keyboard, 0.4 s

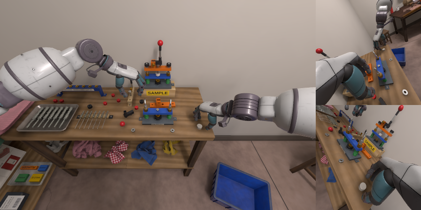R 238 571 426, -1 100 3, -50 -3 86, 51, tips 21 22 154, 34 94 154, 9 95 155. L -126 430 501, 5 100 2, -96 5 -28, 48, tips 21 -24 153, 34 -92 155, 9 -92 154. Base. Head 0 46. Camera 619, 0 72 69, 100 0 0

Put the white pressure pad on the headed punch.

L> a40 f15 w42 e10 x1
